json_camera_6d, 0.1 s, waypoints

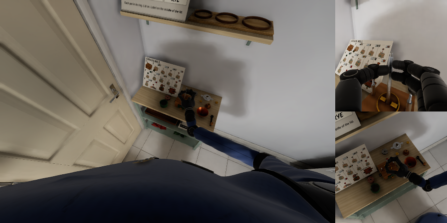R 161 -178 966, -3 -86 51, 100 -2 3, 3, tips 0 -15 158, 15 10 160, -15 10 160. Base. Camera 930, 0 -52 -86
{"arm": {"position": [0.161, -0.178, 0.966], "rotation": [0.012, -0.511, -0.860, 0.999, -0.021, 0.027], "gripper": 0.003, "thumb": [0.000, -0.015, 0.158], "index": [0.015, 0.010, 0.160], "middle": [-0.015, 0.010, 0.160]}, "base": [0.000, 0.000, 0.000]}

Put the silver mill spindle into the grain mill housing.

{"arm": {"position": [0.161, -0.172, 0.975], "rotation": [0.013, -0.511, -0.859, 0.999, -0.021, 0.027], "gripper": 0.000, "thumb": [0.000, -0.010, 0.156], "index": [0.015, 0.005, 0.157], "middle": [-0.015, 0.007, 0.158]}, "base": [0.000, 0.000, -0.001]}
